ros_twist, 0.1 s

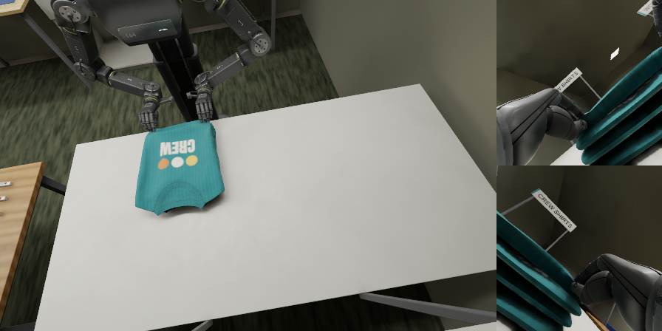R 341 -91 73, 85 -3 -53, 53 -2 85, 0, tips 19 41 101, 17 53 107, 5 47 106, -11 40 102, -23 42 92. L 340 117 74, 85 -3 -53, -53 2 -85, 0, tips 13 -39 102, 18 -51 107, 1 -50 107, -11 -43 103, -23 -42 92. Base. Camera 960 278 815, -45 -1 -89, 15 99 -8

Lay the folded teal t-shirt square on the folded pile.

right_twist: {linear: {x: -0.015, y: 0.001, z: -0.005}, angular: {x: 0.00, y: 0.00, z: 0.00}}
right_gripper: {position: 0.000}
right_thumb: {thumb_x: 0.000, thumb_y: 0.000, thumb_z: 0.000}
right_index: {index_x: 0.000, index_y: 0.000, index_z: 0.000}
right_middle: {middle_x: 0.000, middle_y: 0.000, middle_z: 0.000}
right_ring: {ring_x: 0.000, ring_y: 0.000, ring_z: 0.000}
right_little: {little_x: 0.000, little_y: 0.000, little_z: 0.000}
left_twist: {linear: {x: -0.016, y: -0.002, z: -0.004}, angular: {x: 0.00, y: 0.00, z: 0.00}}
left_gripper: {position: 0.000}
left_thumb: {thumb_x: 0.000, thumb_y: 0.000, thumb_z: 0.000}
left_index: {index_x: 0.000, index_y: 0.000, index_z: 0.000}
left_middle: {middle_x: 0.000, middle_y: 0.000, middle_z: 0.000}
left_ring: {ring_x: 0.000, ring_y: 0.000, ring_z: 0.000}
left_little: {little_x: 0.000, little_y: 0.000, little_z: 0.000}
cmd_vel: {linear: {x: 0.000, y: 0.000}, angular: {z: 0.00}}
